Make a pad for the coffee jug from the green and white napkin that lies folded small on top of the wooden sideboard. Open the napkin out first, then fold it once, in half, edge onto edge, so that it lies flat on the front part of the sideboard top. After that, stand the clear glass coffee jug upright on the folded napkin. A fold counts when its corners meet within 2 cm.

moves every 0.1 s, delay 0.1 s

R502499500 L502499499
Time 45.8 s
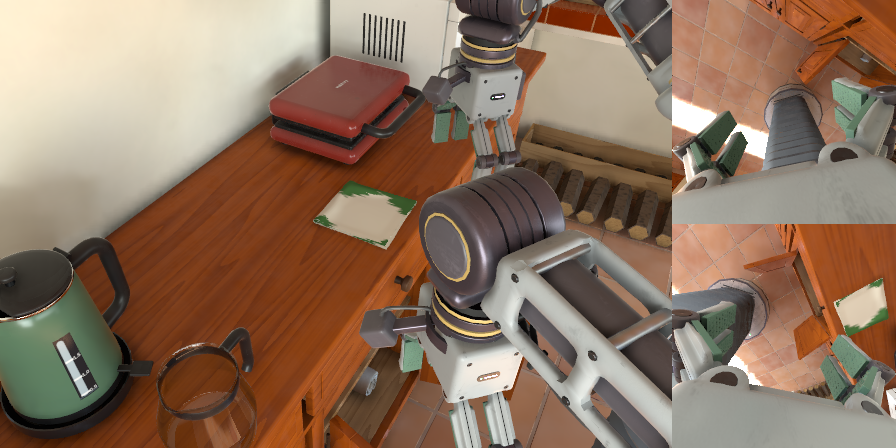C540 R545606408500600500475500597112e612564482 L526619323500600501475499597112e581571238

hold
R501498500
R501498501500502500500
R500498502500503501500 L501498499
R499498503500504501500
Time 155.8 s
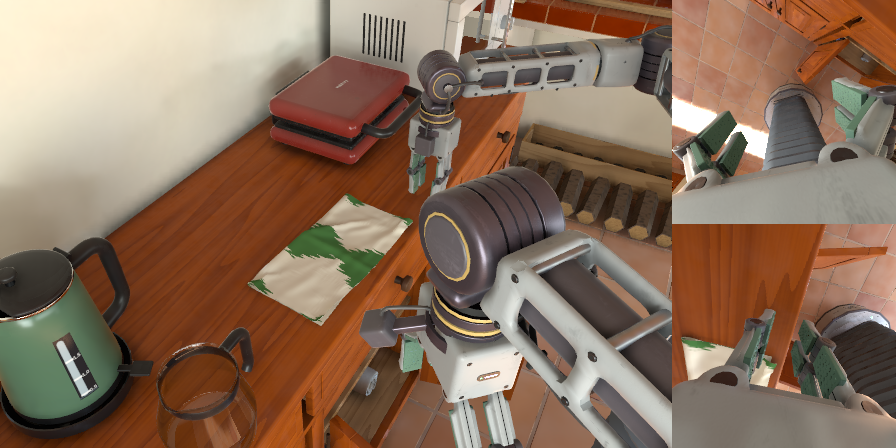C540 R548668483499600500583501445034e650605484 L526619323500600501475499597112e581572238

R503499502500500500500e498500500
Re496500501
hold
hold
R497489493500500500504
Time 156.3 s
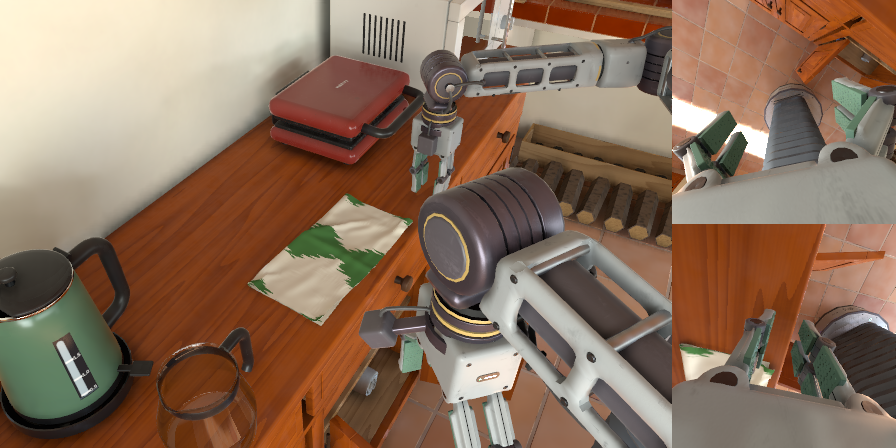C540 R549668483500600500583500445034e650605484 L526619323500600501475499597112e581572238

R491480485500500500512
R486472477
R483467473500500500509e477498505
R480461469e470499505
R478457466500500500511e465496505
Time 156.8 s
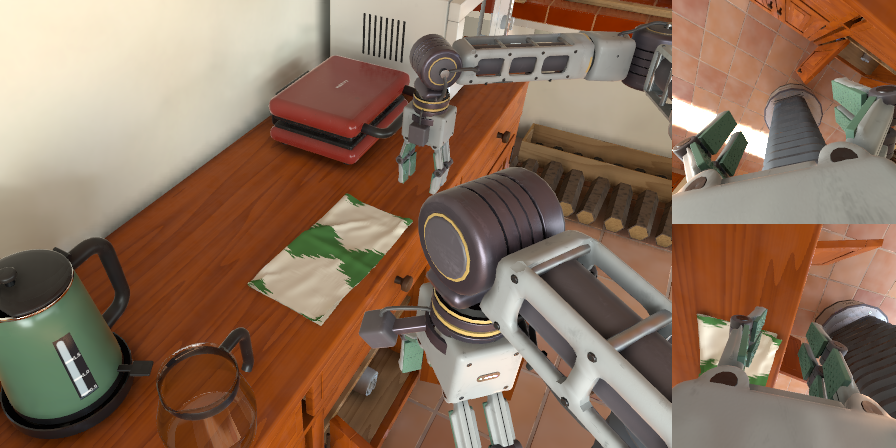C540 R540654472500600500583500445055e641603486 L526619323500600501475499597112e581572238

R477456464e461492504
R477460463500500500508e458491502
R473471459e454488500
R470484454500499500504e450486497
R468495450
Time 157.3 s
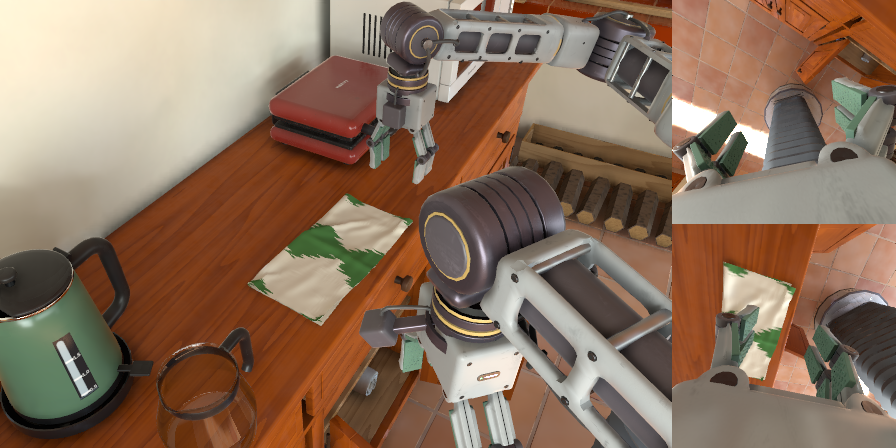C540 R526637451500600501584500445076e618598488 L526619323500600501475499597112e581572238

R468499449499499500504
R469501450
R469501450500499501505
R468501450500498501500
R468501450500498501504
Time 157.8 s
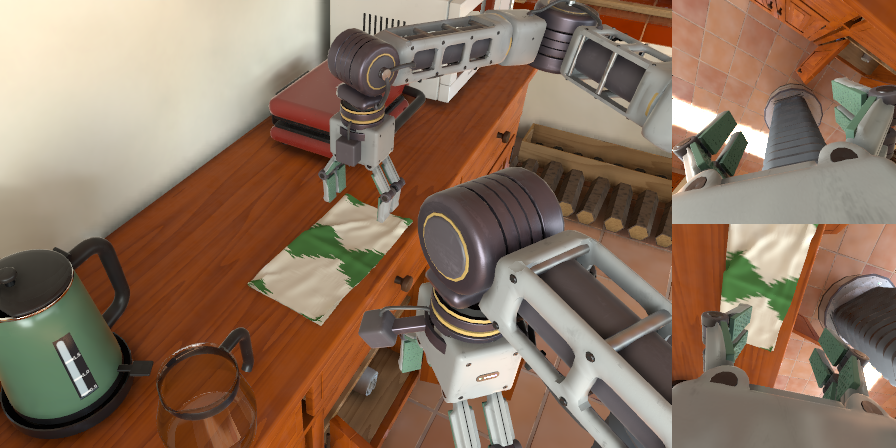C540 R507638425501600501585500447085e591590480 L526619323500600501475499597112e581571238

R468500450e453487472
R468500450499499501504e454487468
R468500450e455490464
R468502450500499501505e458492461
R468501451
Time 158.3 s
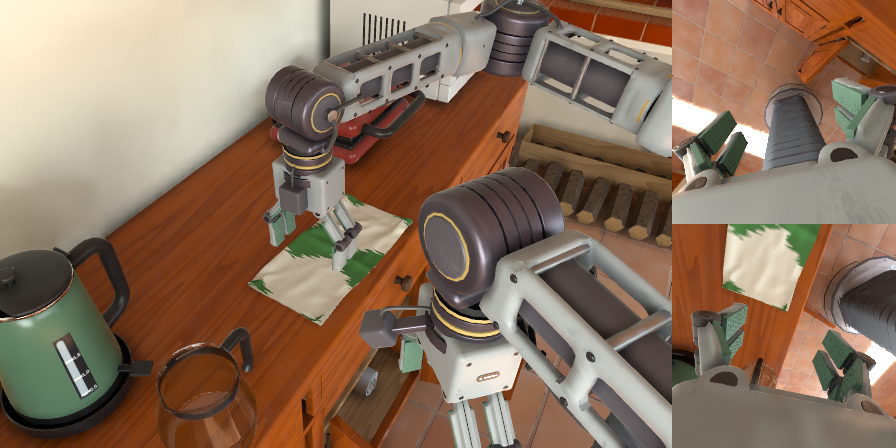C540 R489639398501600500586499448099e566584463 L526619323500600501475499597112e581571238

R468501451500498501504
R467500450
R468501450499499502504
R469501452499499502500
R470501455500499501503
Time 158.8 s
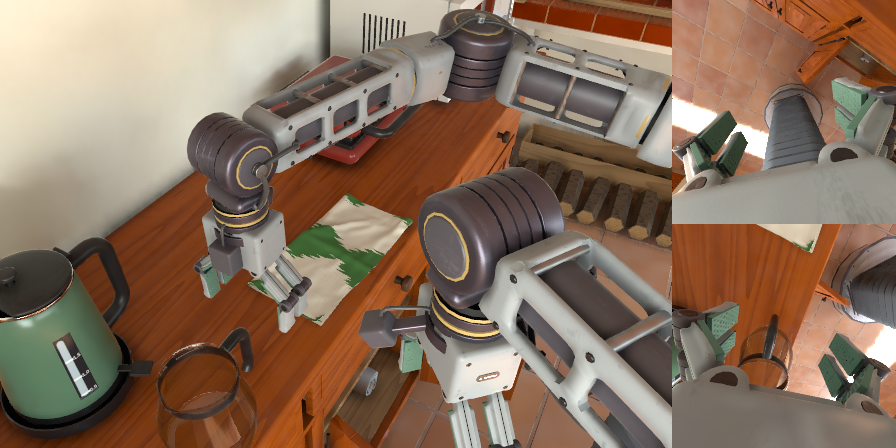C540 R471640372501600500587499450107e548583438 L526619323500600501475499597112e581571238

R474500460500499501500
R479500467
R485500477500499502500
R490499485
R495499493
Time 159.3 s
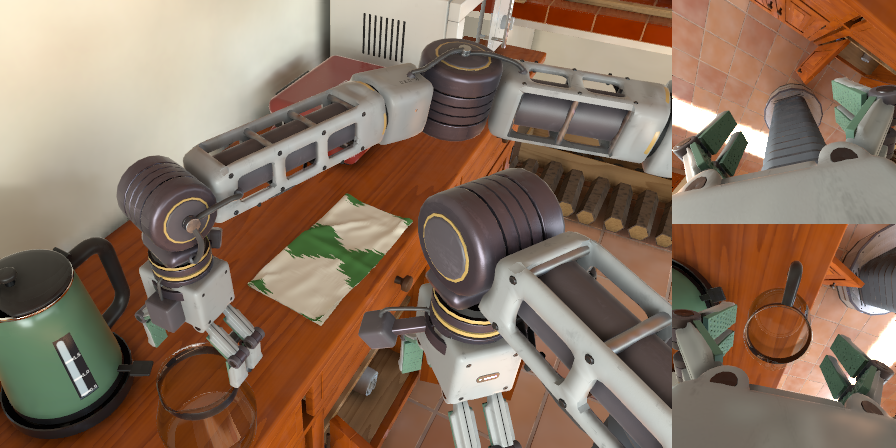C540 R460640356501600501588500452111e541584417 L526619323500600501475499597112e581571239

hold
hold
hold
hold
hold
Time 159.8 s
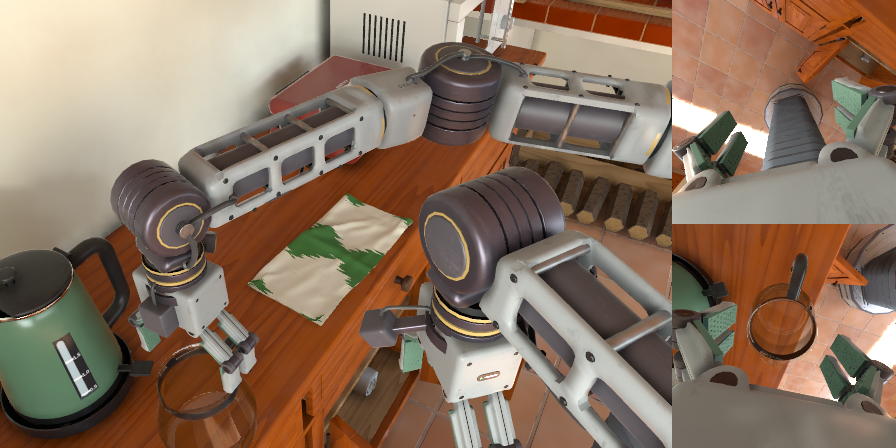C540 R459640356500600500588500452111e541584417 L526619323500600501475499597112e581571239

hold
R502499500
hold
hold
hold
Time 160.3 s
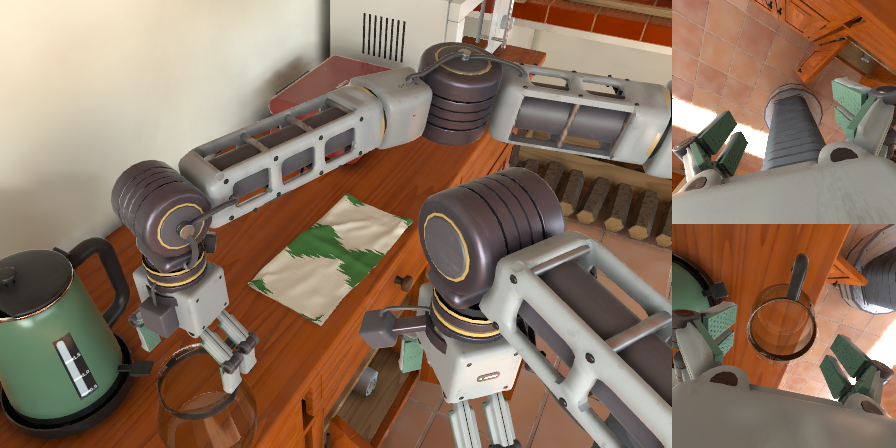C540 R459641356500600500588500452111e541584417 L526619323500600501475499597112e581571239

R502505498500499500500
R501512497
R501513497500499500500
R501508497
R502503498
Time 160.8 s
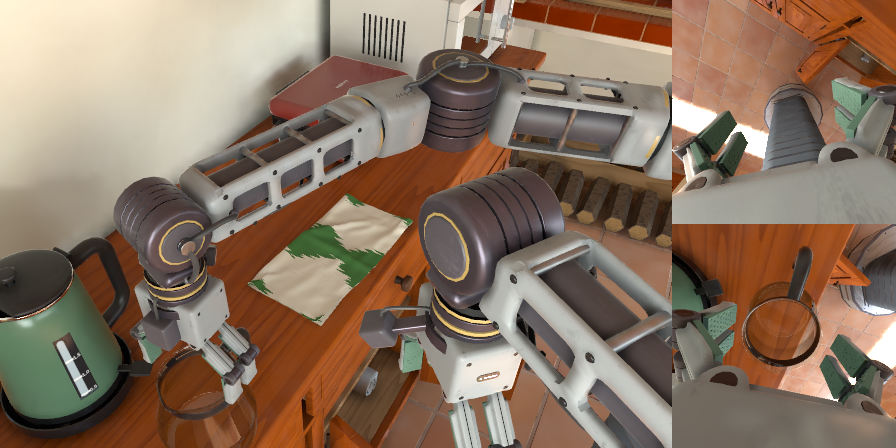C540 R459646355500600500588500453111e540586416 L526619323500600501475499597112e581571239

hold
hold
hold
R501501500
R501503500
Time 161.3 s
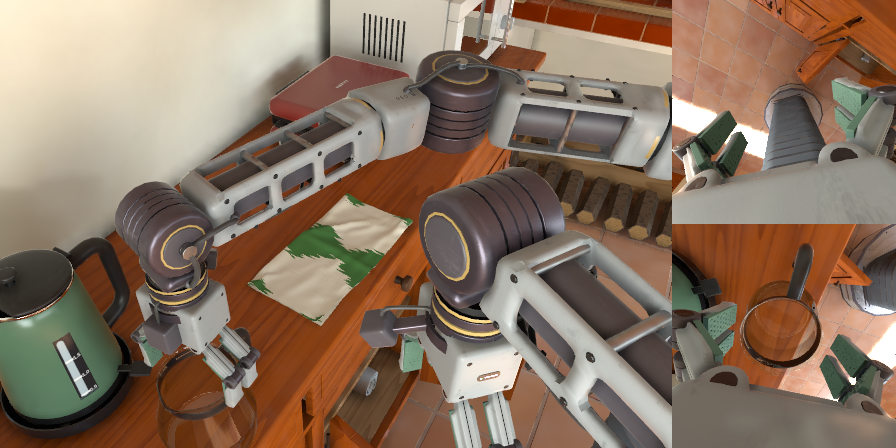C540 R459647355500600500588500453111e540587416 L526619323500600501475499597112e581571239

R502504500
R502504500
R502504500
R502504499
R502504499
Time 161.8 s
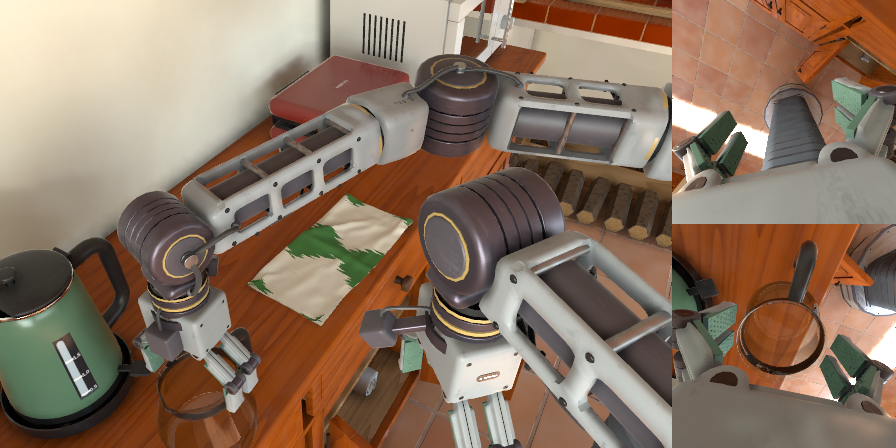C540 R459650355500600500588500453111e540588416 L526619323500600501475499597112e581571239

R502503499
R502501500
hold
hold
hold
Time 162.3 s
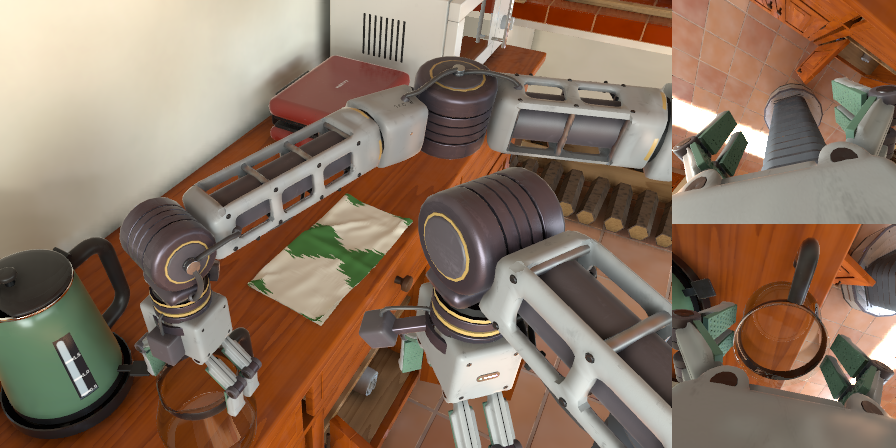C540 R459651355500600500588500453111e540589416 L526619323500600501475499597112e581571239

R502498499500499500460
R501498499500500500460
R501498499500500500460
R502498499500500500460
R502498499500500500490
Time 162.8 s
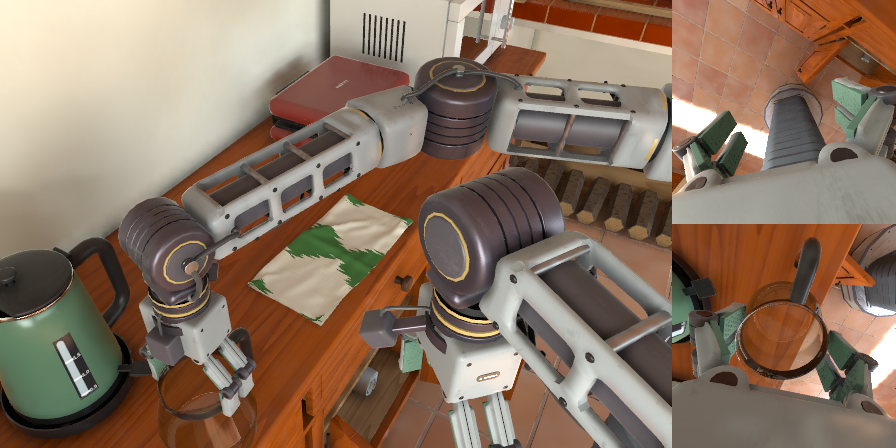C540 R458651355500600500588500453096e540589416 L526619323500600501475499597112e581571239

R502498500500500500490
R502498500500500500490
hold
hold
hold
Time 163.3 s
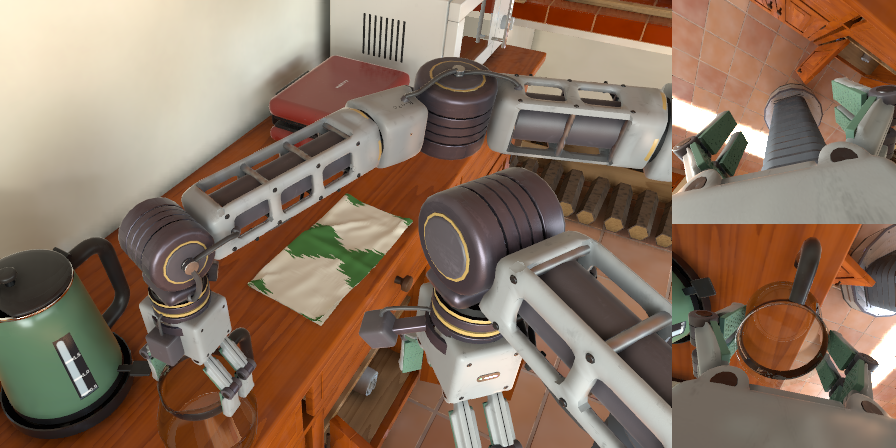C540 R459651355500600500588500453096e540589416 L526619323500600501475499597112e581571238

hold
R502494499
R502489499e500494493
R502482499
R502479499
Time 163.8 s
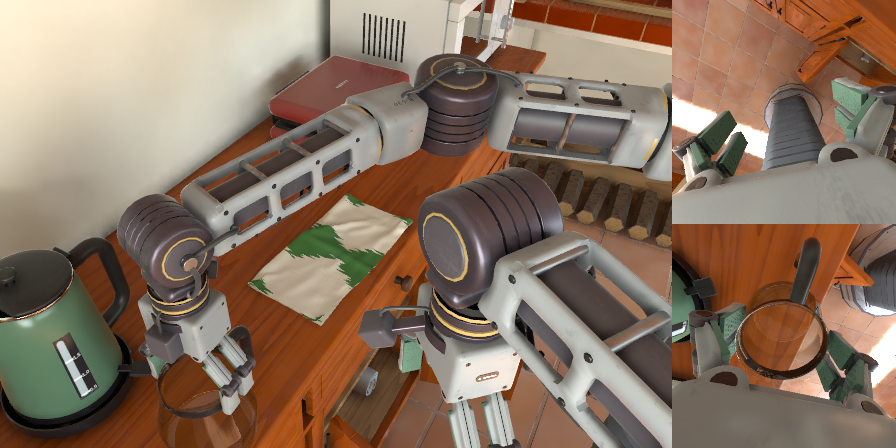C540 R459648355500600500588500453096e540586416 L526619323500600501475499597112e581572239

R502484499
hold
R502497500
hold
R502497501
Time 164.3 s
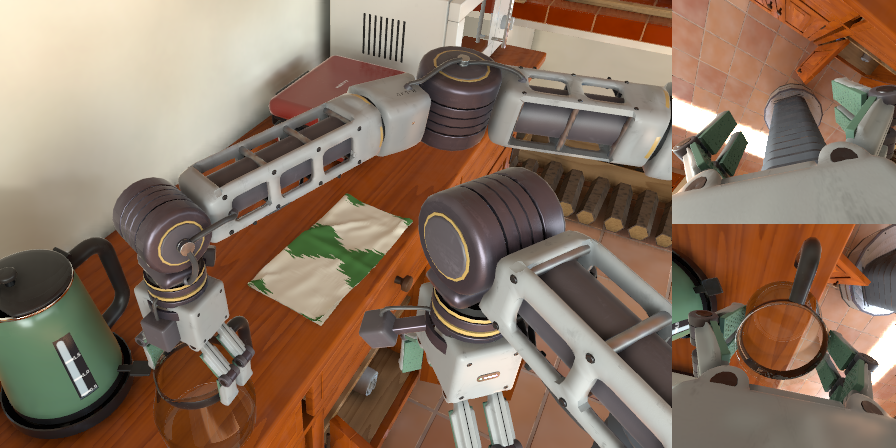C540 R459645355500600500588500453096e540585416 L526619323500600501475499597112e581572239

R505495507
R509492515
R513490524
R516490531
R519492539
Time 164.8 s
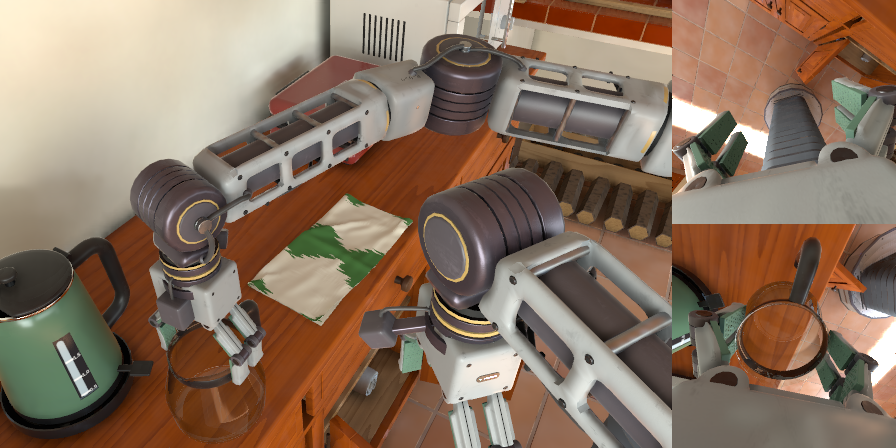C540 R463643365500600500588500453096e543584428 L526619323500600501475499597112e581572238

R521494544
R522496546
R522497546
R522497547
R523497547
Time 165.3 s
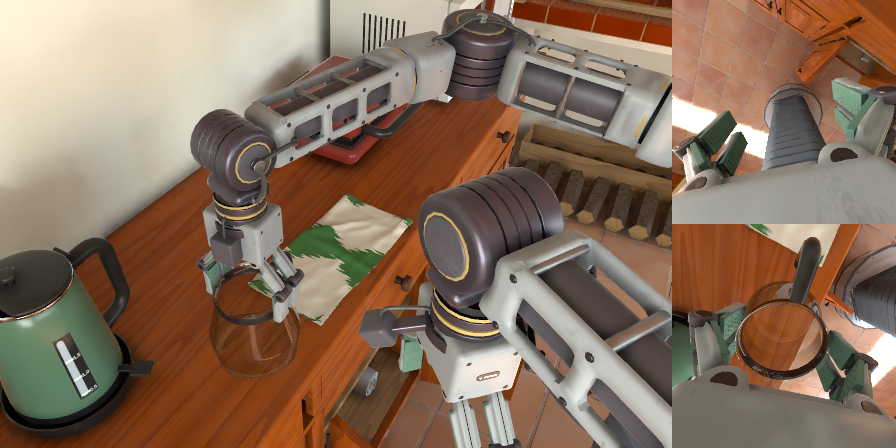C540 R476642392499600500588500453096e555584451 L526619323500600501475499597112e581572238

R523497547
R523497547
R522497547e528501529
R522497547
R522496547
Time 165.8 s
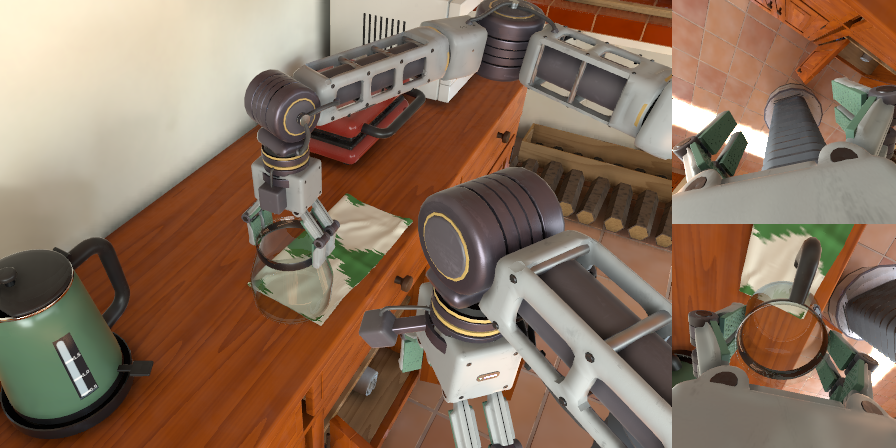C540 R486642414499600500588500453096e572586469 L526619323500600501475499597112e581571238

R523498547
R522497547
R521498545
R519502539
R516508531
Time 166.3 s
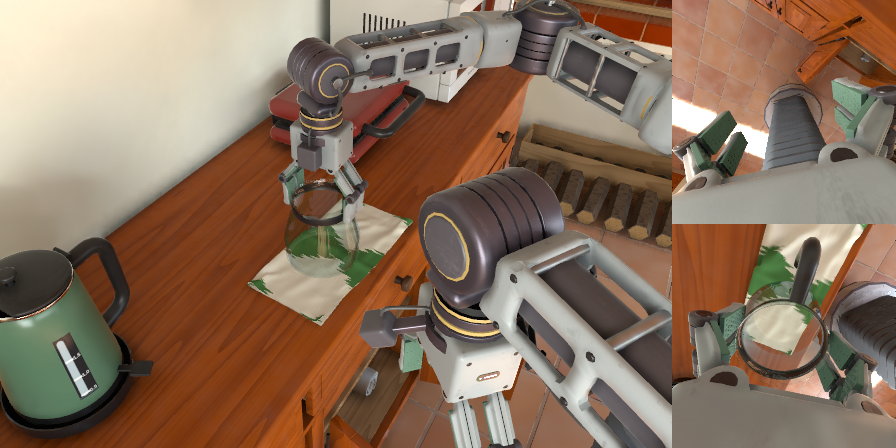C540 R498643438500600500588500453096e590591480 L526619323500600501475499597112e581572238

R511513520
R507514511
R503509504
R502504500
R501501499
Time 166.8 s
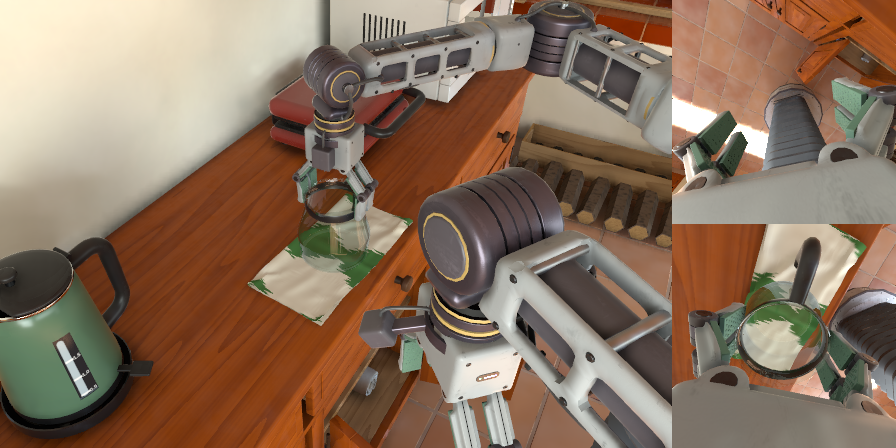C540 R501650445500600500588500453096e595593482 L526619323500600501475499597112e581572238

R502500499
R502499499
R501499499
hold
hold
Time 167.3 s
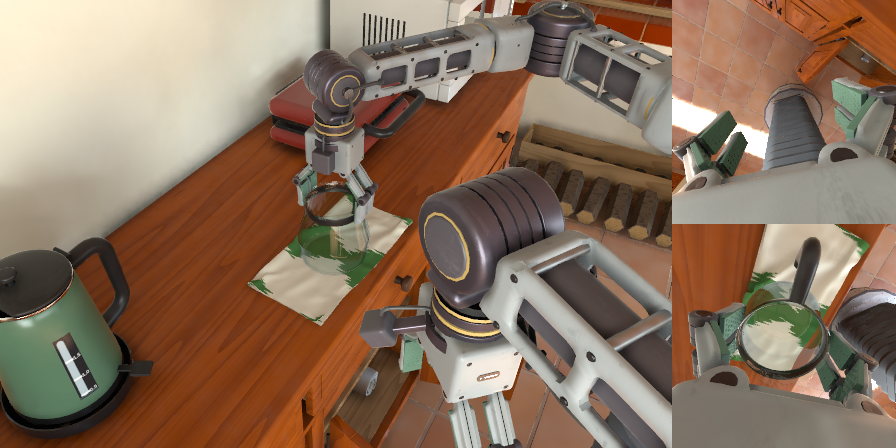C540 R501651445500600500588500453096e595593482 L526619323500600501475499597112e581572238

hold
R502499499500500500516
hold
hold
hold
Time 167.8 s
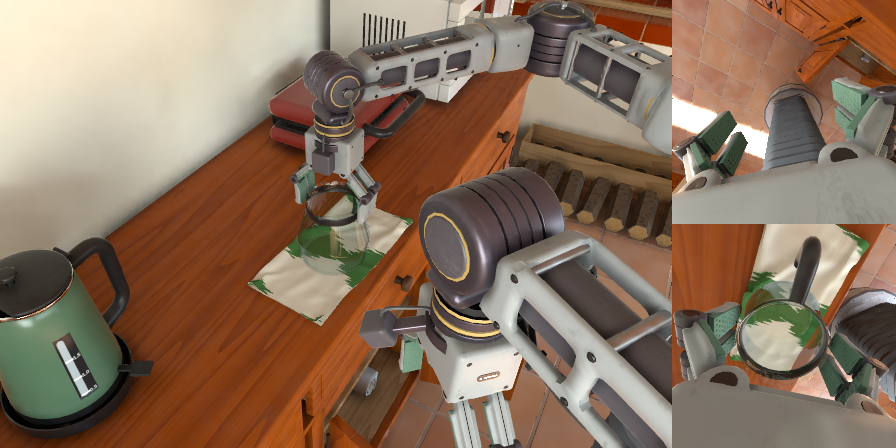C540 R501651444500600500588500453112e595593482 L526619323500600501475499597112e581572238

R501497500
R501489500
R501479499
R502468499
R504461498
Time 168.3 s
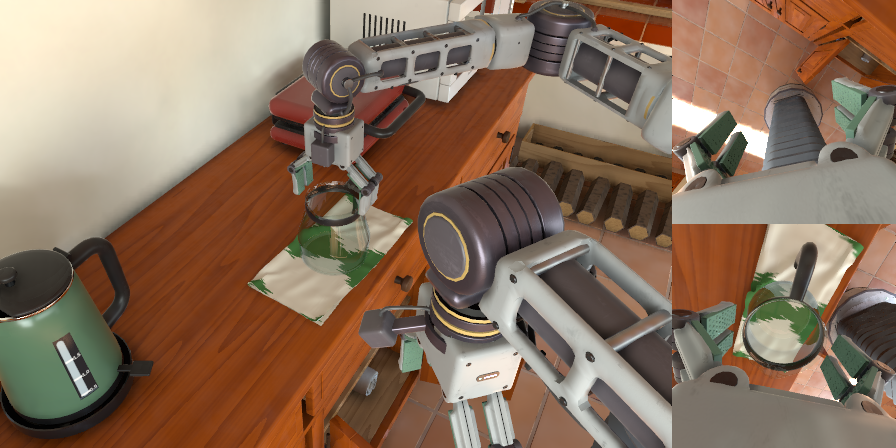C540 R501644445500600500588500453112e595592482 L526619323500600501475499597112e581572238

R513458492
R524458485
R534462481500500500500
R539466478
R539470478
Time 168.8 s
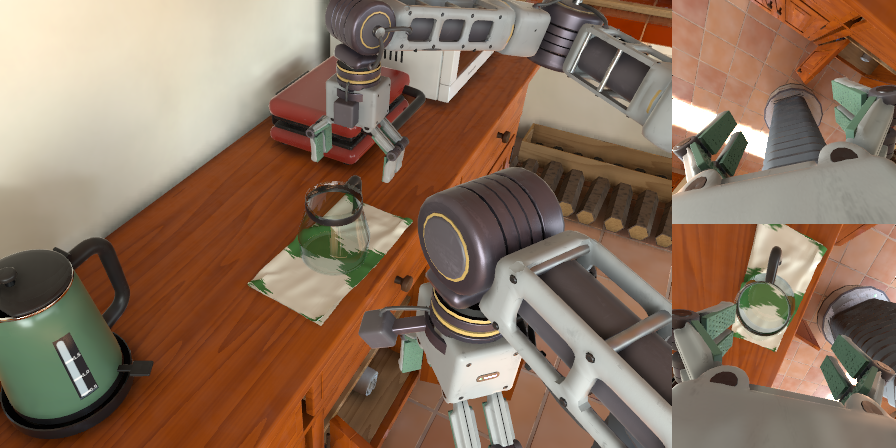C540 R513624437499600500588501453112e600592484 L526619323500600501475499597112e581572238

R535472480
R529477483
R522483487
R513490493
R506496497
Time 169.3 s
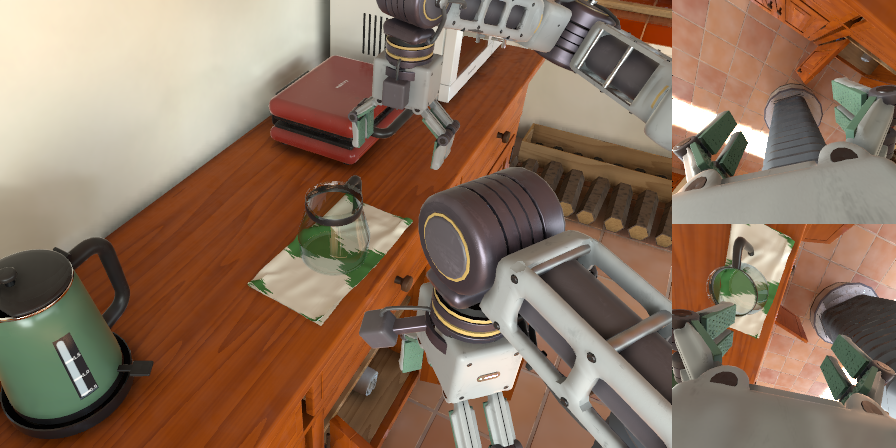C540 R527614429499600500588501453112e603592485 L526619323500600501475499597112e581572238

hold
hold
hold
hold
R501498498
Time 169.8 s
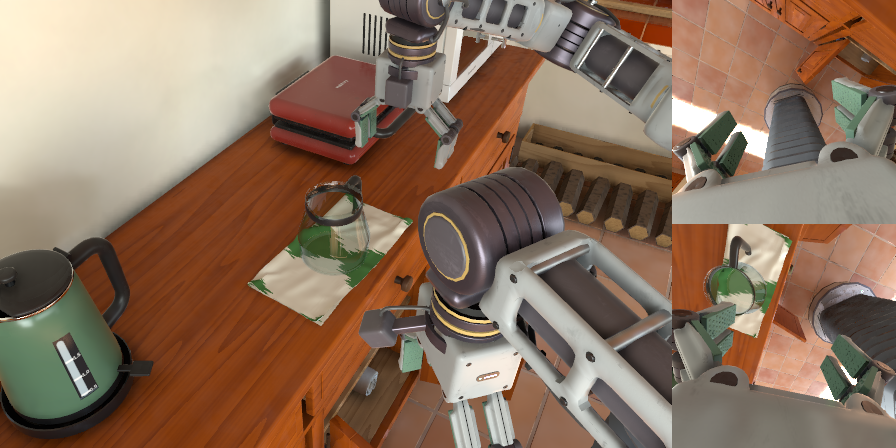C540 R527614429500600500588500453112e603592485 L526619323500600501475499597112e581572238

hold
hold
hold
hold
hold
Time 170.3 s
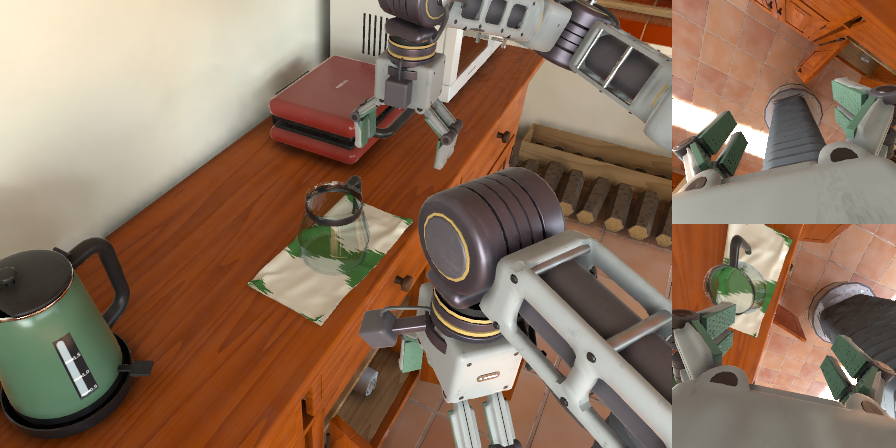C540 R526614429500600500588500453112e603592485 L526619323500600501475499597112e581572238

hold
hold
hold
hold
hold
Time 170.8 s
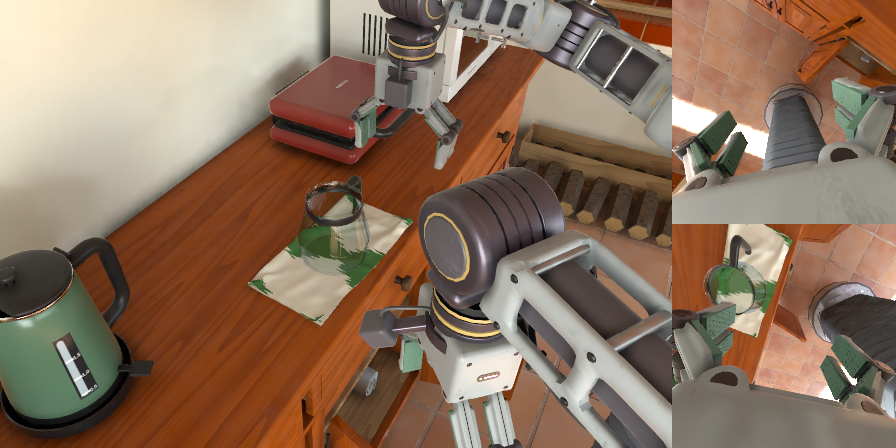C540 R526614429500600500588500453112e603592485 L526619323500600501475499597112e581572238

hold
hold
hold
hold
hold
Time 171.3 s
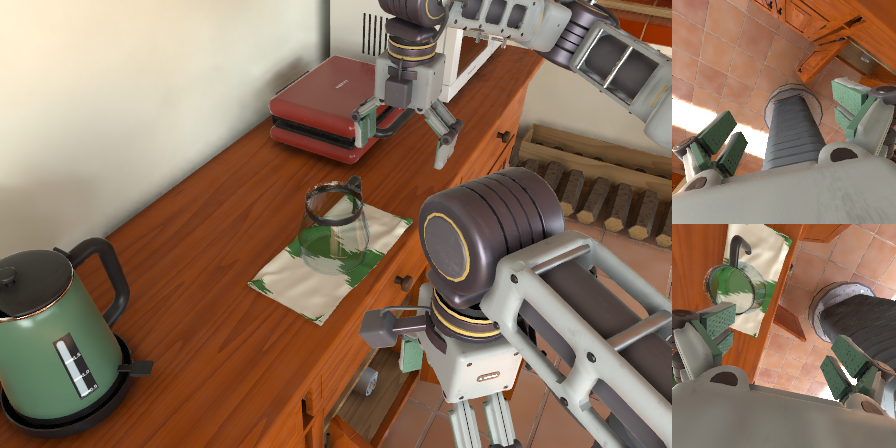C540 R526614429500600500588500453112e603592485 L526619323500600501475499597112e581572238

done
